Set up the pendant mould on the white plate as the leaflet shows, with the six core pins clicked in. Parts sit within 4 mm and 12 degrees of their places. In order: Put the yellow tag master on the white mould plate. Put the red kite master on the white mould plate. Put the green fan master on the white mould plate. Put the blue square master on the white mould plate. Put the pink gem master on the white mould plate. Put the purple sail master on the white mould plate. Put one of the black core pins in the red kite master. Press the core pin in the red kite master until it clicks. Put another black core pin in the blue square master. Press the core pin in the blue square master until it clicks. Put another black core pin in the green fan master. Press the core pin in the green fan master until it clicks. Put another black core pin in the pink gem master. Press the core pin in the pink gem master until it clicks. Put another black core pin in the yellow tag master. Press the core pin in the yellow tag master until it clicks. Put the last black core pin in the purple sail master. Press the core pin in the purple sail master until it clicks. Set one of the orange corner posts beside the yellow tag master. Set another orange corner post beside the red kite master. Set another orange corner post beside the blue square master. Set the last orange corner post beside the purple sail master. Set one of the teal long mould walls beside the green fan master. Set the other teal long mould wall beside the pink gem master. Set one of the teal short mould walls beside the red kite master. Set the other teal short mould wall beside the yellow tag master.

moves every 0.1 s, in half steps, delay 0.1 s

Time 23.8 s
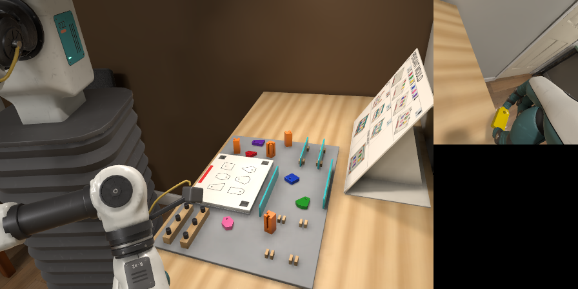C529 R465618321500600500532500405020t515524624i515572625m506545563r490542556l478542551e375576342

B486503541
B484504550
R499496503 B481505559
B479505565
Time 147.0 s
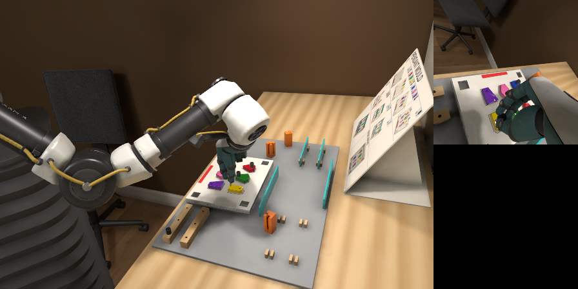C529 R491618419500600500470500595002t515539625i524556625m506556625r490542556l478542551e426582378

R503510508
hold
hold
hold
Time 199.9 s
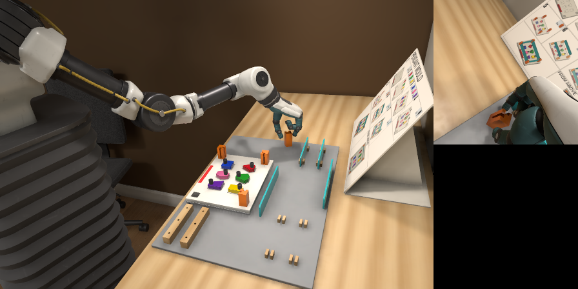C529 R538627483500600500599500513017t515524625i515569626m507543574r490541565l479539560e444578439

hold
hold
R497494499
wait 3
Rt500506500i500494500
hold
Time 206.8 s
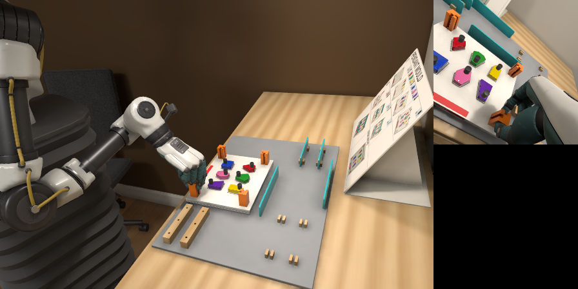C529 R466625422500600499591499459007t515531624i516561625m507545563r490542556l478542551e388596378

Rt500497500i500503500
Rt500495500i500505500
Rt500493500i499507500m500498503r500500503l501498503
Rt500496500m500498507r500499504l500499503
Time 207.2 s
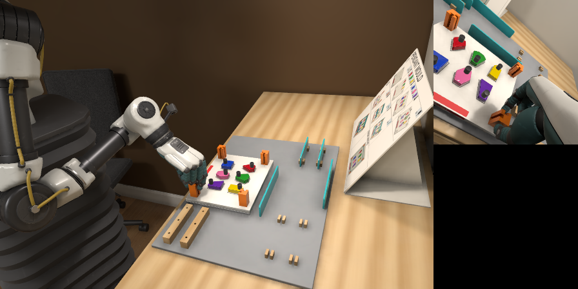C529 R466625422500600499591500459011t515528624i516564626m507545563r490542556l478542551e388596378

Rm500498508r500498507l501498505
Ri500500499m499500506r500500504l500499503
Rm499500502r499500504
Ri500499500m500500502r500500502l500500502
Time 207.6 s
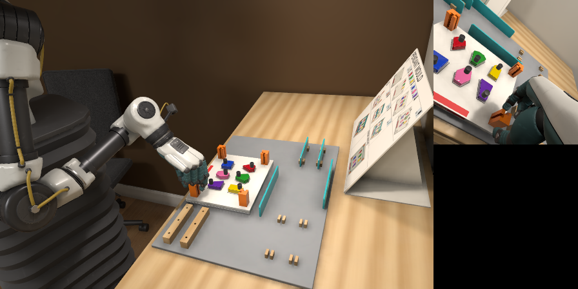C529 R466625422500600499591500459017t515524624i515570625m507542571r490541562l479540556e388596378

Rm500500502r500500502
Rr500500502
Rm500501501l500500502
R503480501m500501501r500499501
R507450502
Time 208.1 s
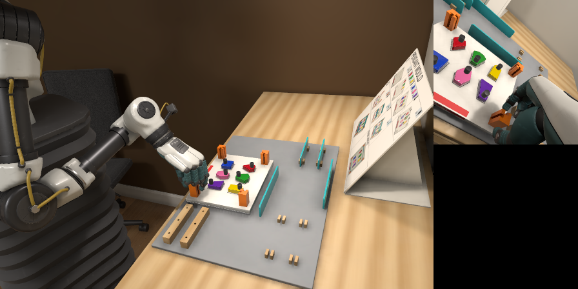C529 R466625422500600499591500459017t515524624i515569625m506543573r490541565l478540558e388596378

R534440501
R576456500500502500500l501499501
R613478498500504500500
R630492496500504500500
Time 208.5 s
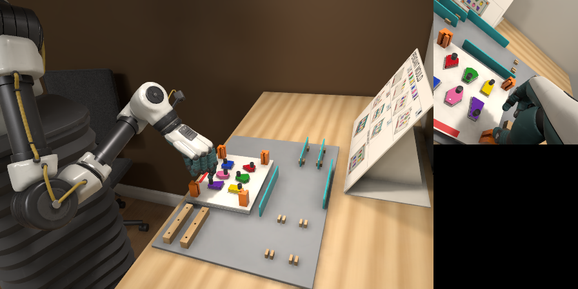C529 R476616421500600499591500458017t515524624i515569625m506543574r490540566l478539560e402593373

R633496495500504500500
R632498496502504499500
R632498498501504497500
R630498498501504497500
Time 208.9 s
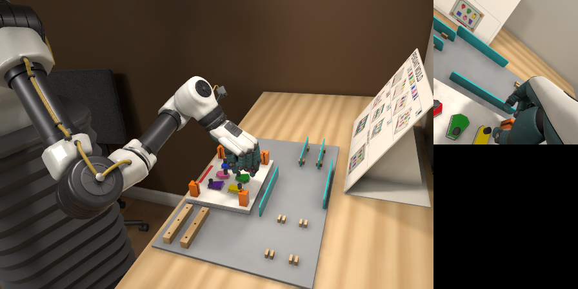C529 R503616420499600500590500456017t515524624i515569625m506543574r490540566l479539560e428582368

R632500498499504498500
R632500496499504498500
R630502496499504498500
R621500497
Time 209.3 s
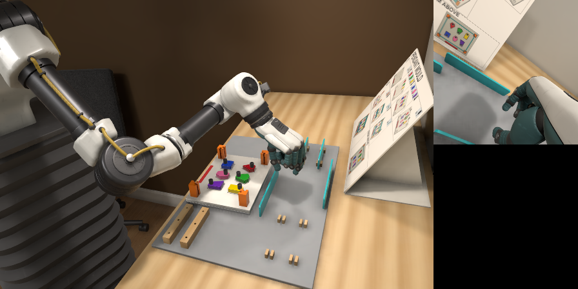C529 R529616419500600500588500453017t515524624i515569625m506543574r490540566l479539560e441581380

R605502498501502497500
R584500499
R553500501499500498500
R524498502
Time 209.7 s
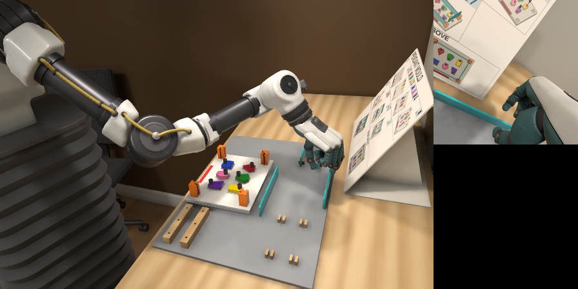C529 R549617418500600501587501451017t515524624i515569625m506543574r490540566l479539560e451577397

hold
hold
hold
hold
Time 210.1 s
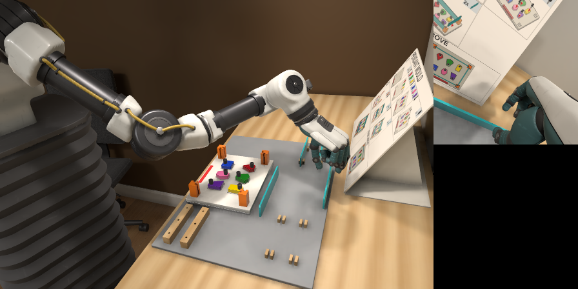C529 R551617418500600500587500451017t515524624i515569625m506543574r490540566l479539560e453576401

hold
R496496501
R494496500
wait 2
R497496499
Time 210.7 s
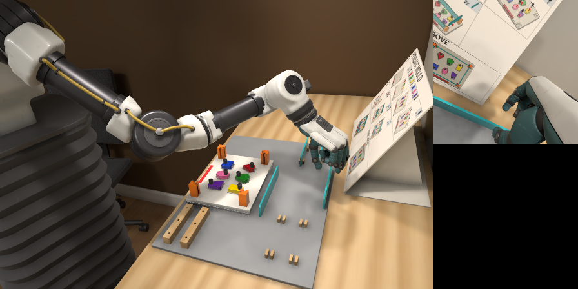C529 R551617418500600500587500451017t515524624i515569625m506543574r490540566l479539560e453576400

hold
R497500499t500504500i500495500
R496520499
R496546499t500504500i500494500
R496558501t499503500i500495500
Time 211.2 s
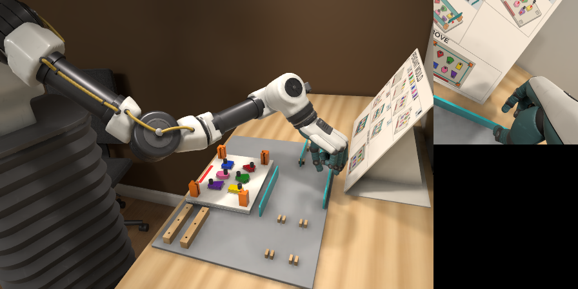C529 R551620417500600500587500451012t515527624i515565626m506543574r490540566l479539560e453577400

R498550501t499503500i500497500
R498528501t500503500
Ri501496499l500500499
R498496501t500502500i500499500
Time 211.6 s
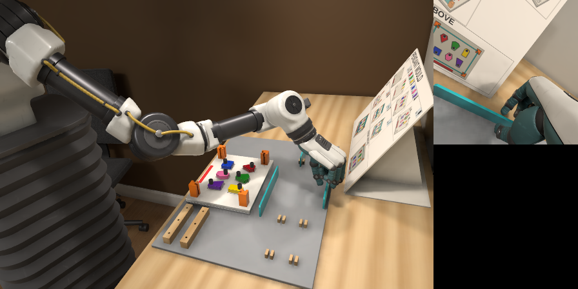C529 R551629417500600500587500451007t515531624i515562626m506543574r490540566l479539560e451579404

Rt500503499i500496499
Rt500501500i499502500
Ri500502500
hold
R497496499
hold
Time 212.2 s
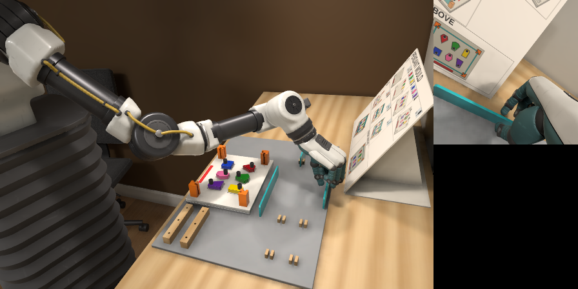C529 R551629417500600500587500451005t515532624i516561625m506543574r490540566l479539559e451579404

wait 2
Rt500504500i500496500
hold
Rt500504500i500496500
Rt500504500i501495500
Rt500504500
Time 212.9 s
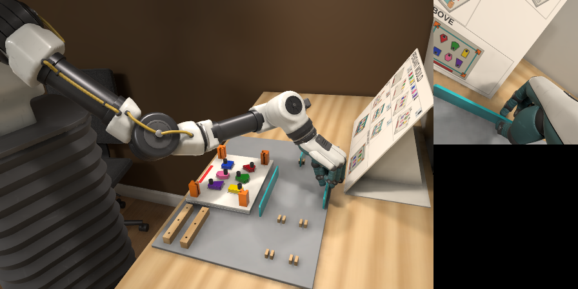C529 R551629417500600500587500451000t515536624i516558625m506543574r490540566l479539559e451579404

Rt500504500i501495500
Rt500501500i500498500
Rt501505498i501494497m500500499r500500499
Rt501510496i502489495m500500497r500500497l501501498
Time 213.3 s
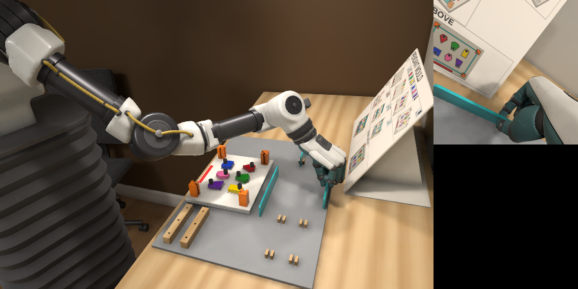C529 R551629417500600500587500451000t515538625i516555626m506543574r490540566l479539559e451578404

Rt501513495i502488495
R496478501t501512496m500500497r500500497l501500497
R496446499m500500497r500500497l500500498
R489414504m500500497l500500498
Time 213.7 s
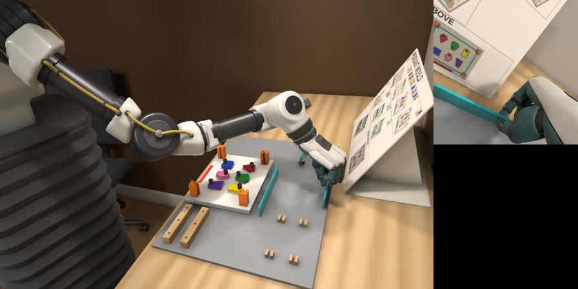C529 R551628417500600500587500451000t515540624i517554625m506544571r490540563l479539557e451578403

R469400515m500500497r500500497l500500498
R442418528
R417456543m500500497r500501497l500501498
R410488545
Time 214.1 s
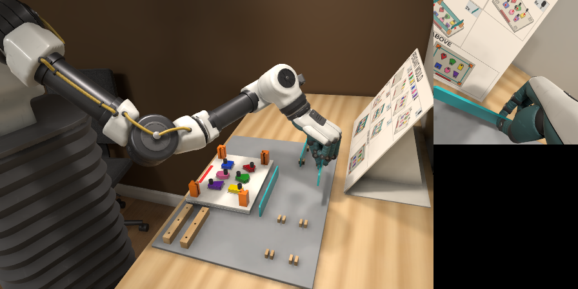C529 R546612420501600500587499451000t515540624i517554625m506544567r490540560l479539554e451578397

R421500541m500500497l500501498
R448500526r499501498l500501498
R473500513
Rm500501498r500501499l500501499
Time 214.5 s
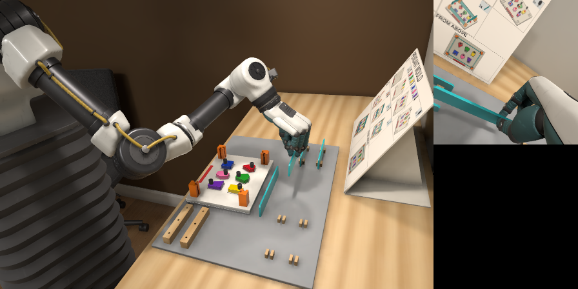C529 R531611427501600500587499451000t515540624i517553625m507544564r490541557l478541552e444583395

R498498501501500502500
Rr500502499
hold
hold
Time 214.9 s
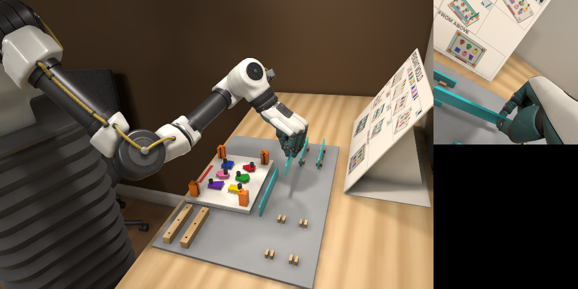C529 R530611428500600500587500451000t515540624i517554625m507545563r490542556l478542551e444583395

hold
R499496503
hold
R499498503
hold
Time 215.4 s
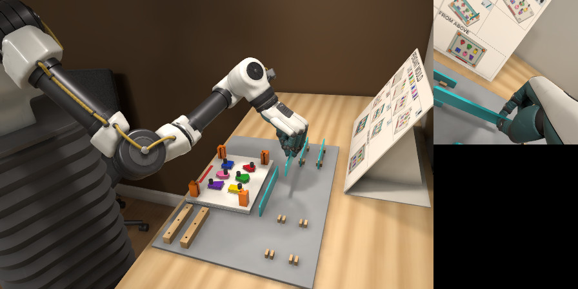C529 R530611428500600500587500451000t515540624i517554625m507545563r490543556l478542551e444583395

hold
hold
B498502500
B490508500
B478518499
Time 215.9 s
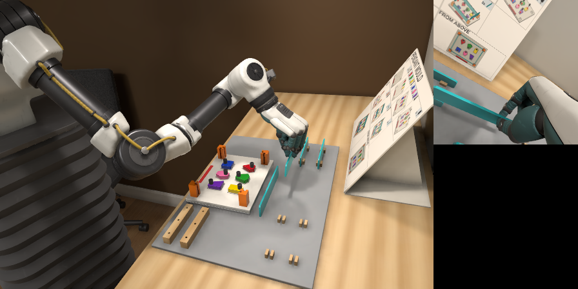C529 R530611428499600500587501451000t515540624i517554625m507545563r490543556l478542551e444583395

B468526499
B464529499
B465528499
B471523499
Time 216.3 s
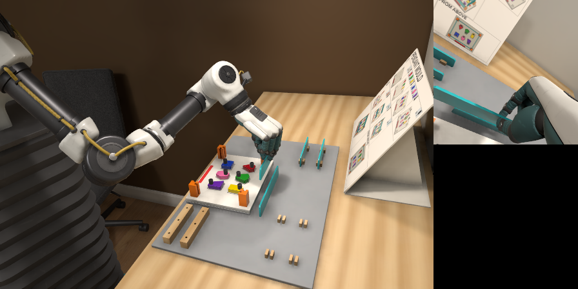C529 R512610425500600500587500451000t515540624i517554625m507545563r490543556l478542551e429584392

B482514499
hold
hold
hold
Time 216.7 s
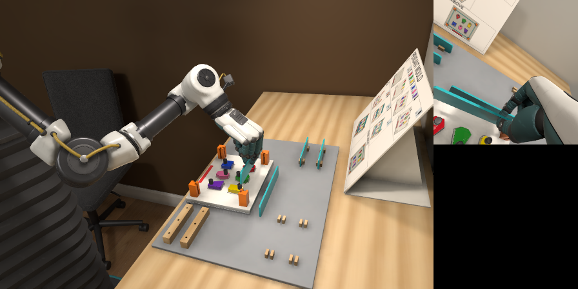C529 R504611423500600501587500451000t515540624i517553625m507545563r490543556l478542551e418583391

hold
hold
hold
hold
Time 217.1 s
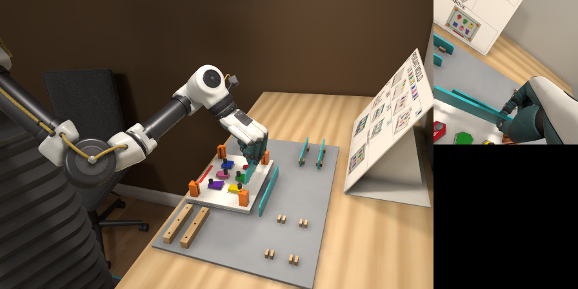C529 R505611424500600500587500451000t515540624i517553625m507545563r490543556l478542551e419584391

hold
hold
hold
hold
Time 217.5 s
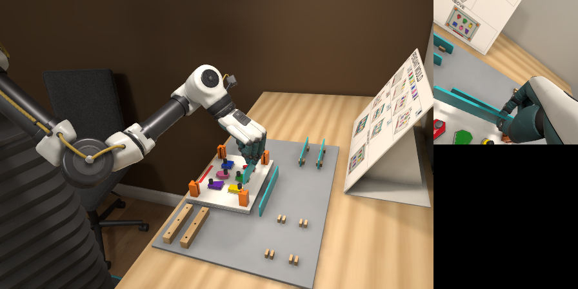C529 R505611423500600500587501451000t515540624i517554625m507545563r490543556l478542551e418583391

R496504506500502500500
R495512510499504498500
R497512509
hold
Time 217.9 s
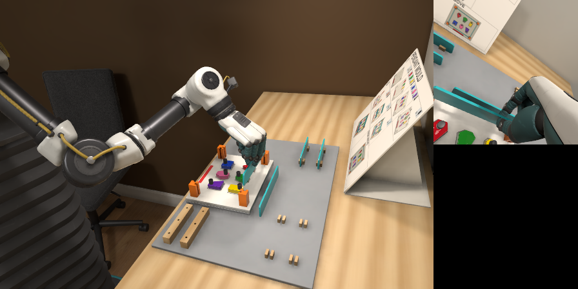C529 R505613424500600500586500449000t515540624i517554625m507545563r490543556l478542551e418584392

hold
hold
Rt503511496
hold
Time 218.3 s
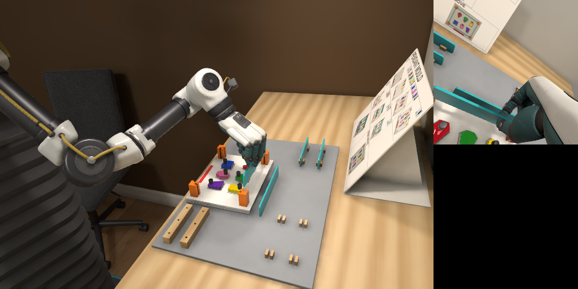C529 R505614425500600500586500449000t515540624i517553625m507545563r490543556l478542551e417585393

R496496499
hold
R497496499
hold
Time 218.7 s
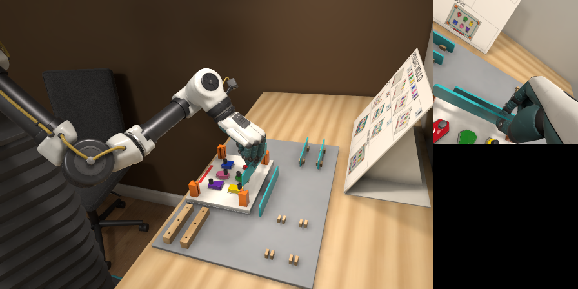C529 R505613424500600500586500449000t516540624i517553625m507545563r490543556l478542551e417585393

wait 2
R494498502499498496500
R492498503499494492500
R494502502
hold
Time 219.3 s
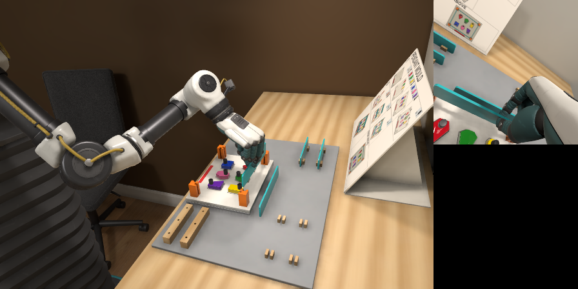C529 R504614425503600500587497451000t516540624i517553625m507545563r490543556l478542551e416585392

R497502499
R498502501
R498504501
R499504503
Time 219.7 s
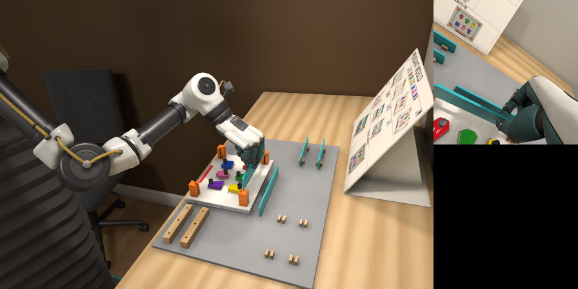C529 R504615424504600500587497452000t516540624i517553625m507545563r490543556l478542551e416586391

R496508501
R496508501
R498506501
R498500501
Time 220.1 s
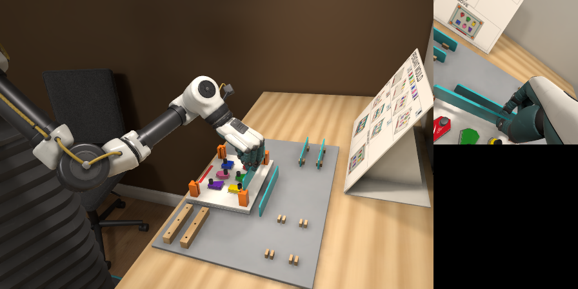C529 R504617424504600500587497452000t516540624i517553625m507545563r490543556l478542551e415586392

hold
hold
R498506501
R498516501t501511496
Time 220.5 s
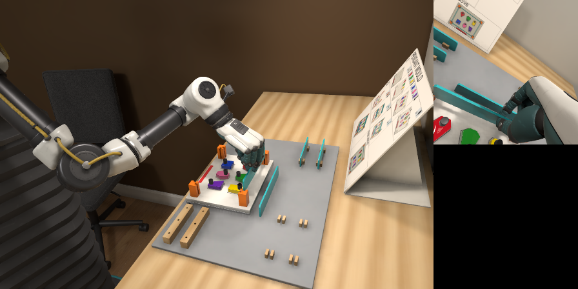C529 R504617424504600500587497452000t516540624i517553625m507545563r490543556l478542551e415586392

R496524501
R496522501
R497522499
R498518501
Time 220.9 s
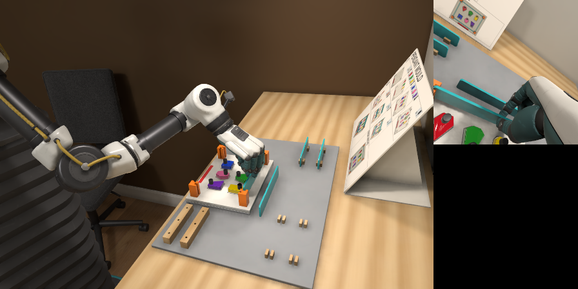C529 R504622424504600500587497452000t515540624i517554625m507545563r490543556l478542551e413588393

R498512501
hold
hold
hold
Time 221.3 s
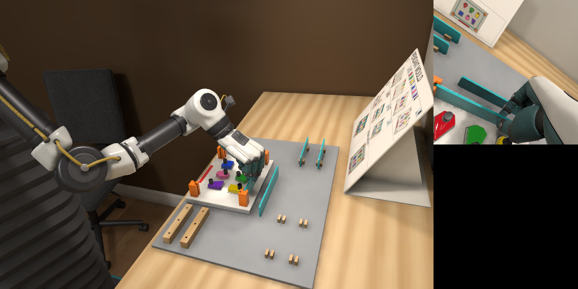C529 R504625424504600500587497452000t515540624i517554625m507545563r490543556l478542551e413588393

Rt501506498i501494498
Rt499500500i500499500
Rt500498500i500502500
Rt500496500i499504500
Rt500495500i499506500m500500502r500499502l500499501
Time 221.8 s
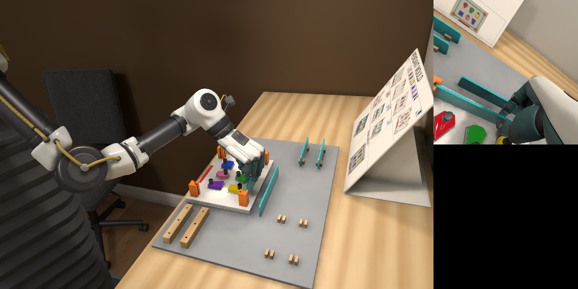C529 R504625424504600500587497452000t515538624i516555625m507545563r490543556l478542551e413588393

Rt500495500i499506500m500497504r500496504l500500503
Rm500499507r500499505l501498504
Rm500500504r500499503l501498506
Rm500500503r500501505
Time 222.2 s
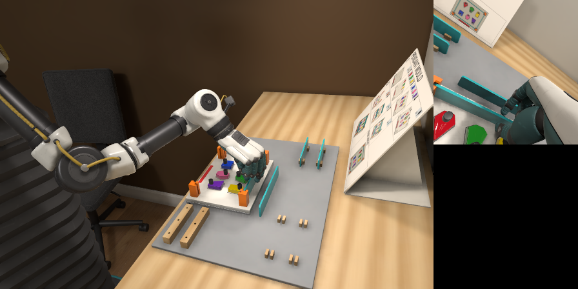C529 R504625424504600500587497452005t515533624i516561625m507543568r490541560l478540554e413588393

Rm500500502l500500503
Rl500500502
Rm500500502r500500502
Rm500500502
R498492501m500500502r500499501
R500472500m499500502r500499501
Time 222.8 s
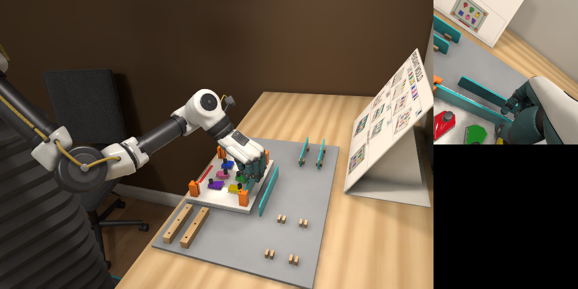C529 R504625424504600500587497452005t515532624i515562625m507543571r490541565l478539559e413588393

R504452499m499500502
R523452492501500502500m500501502
R542468486499500504500
R549486483500502506500
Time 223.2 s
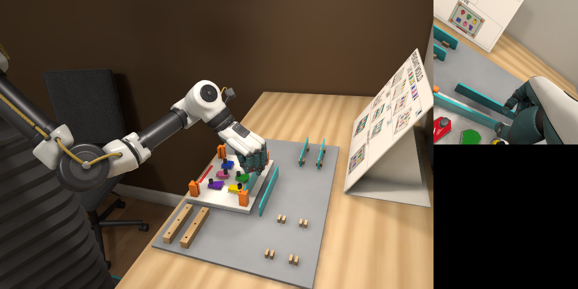C529 R506618424504600500587497452005t515532624i516562625m506543574r490540566l478539559e415586392

R544494485500502506500
R527496491
hold
hold
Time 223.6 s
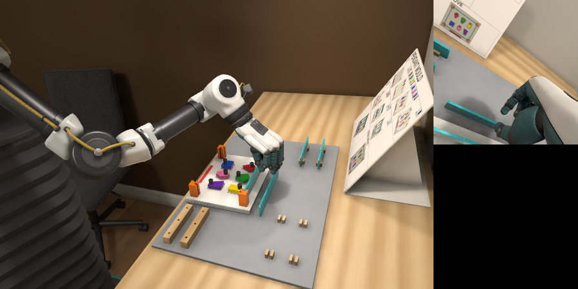C529 R515617421499600500587501451006t515532624i515562625m507544574r490540566l478539559e422582396

hold
hold
R498524501499498498500
R498550501
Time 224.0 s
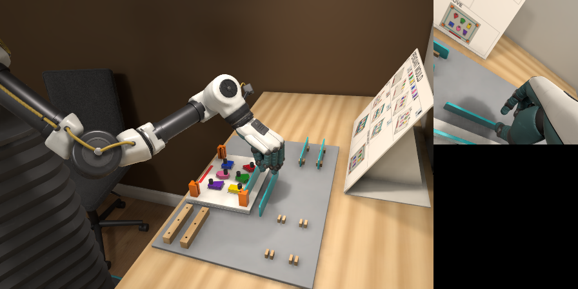C529 R515617421499600500587500451006t515532624i515562625m507544574r490540566l478539559e422582396

R496562501
R498548501
R498528501
hold
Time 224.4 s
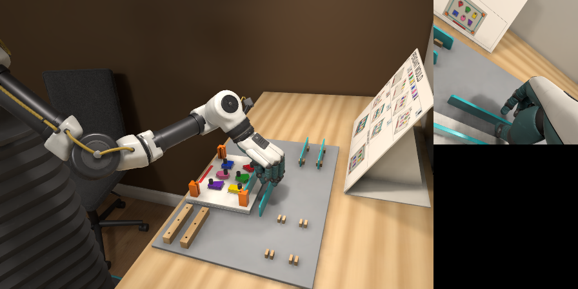C529 R515628421500600500588500452006t515532624i515562625m507544574r490540566l478539559e420584398

hold
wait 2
Rt500504500i500496500
hold
Ri500495500
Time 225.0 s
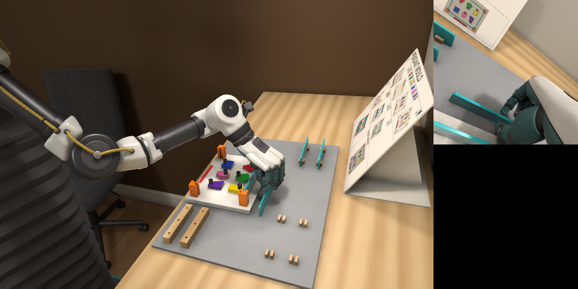C529 R515629421500600500588500452005t515533624i515561625m507544574r490540566l478539559e419584398

Rt500503500i501495500
Rt500503500i501495500
Rt500503500i501495500
Rt500504500
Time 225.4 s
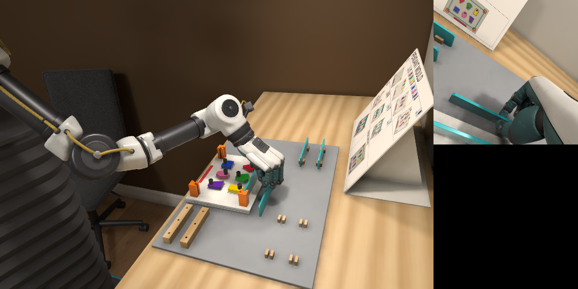C529 R515629421500600500588500452000t515537624i516555626m507544574r490540566l478539559e419584398

Rt500503499i500495498m500500499
Rt501508497i501491496m500500497r500500498l501500498
Rt501512495i502487494r500500497
R496490501i502488495m500500497l501501497
